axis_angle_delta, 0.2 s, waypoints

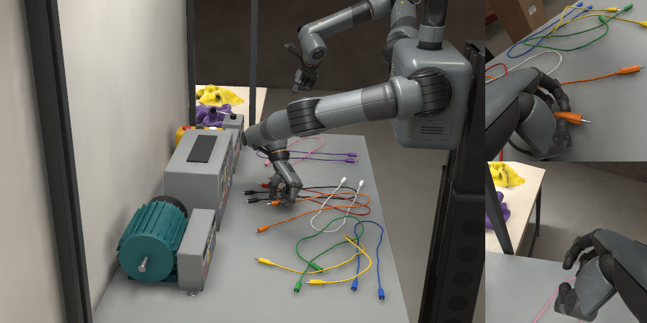R 408 -473 202, 36 5 -93, -28 -94 -16, 10, tips 17 28 108, 26 65 109, 6 44 75, -13 40 67. L 438 56 11, 27 27 -92, 85 -52 9, 0, tips 13 -35 106, 25 -55 108, 6 -44 66, -13 -40 58. Base. Camera 388 1640 847, 9 -91 -40, -99 -11 1

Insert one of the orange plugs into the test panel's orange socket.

right position: 0.0 0.0 0.0; rotation: -0.61 0.33 0.72 0.1; thumb: 0.0 0.0 0.0; index: 0.0 0.0 0.0; middle: 0.0 0.0 -0.1; ring: 0.0 0.0 0.0
left position: 0.3 -0.2 2.9; rotation: -0.32 -0.15 -0.94 8.8; thumb: 0.7 -1.5 -0.6; index: -0.1 1.5 -0.8; middle: 0.0 0.0 -0.2; ring: 0.0 -0.1 -0.1
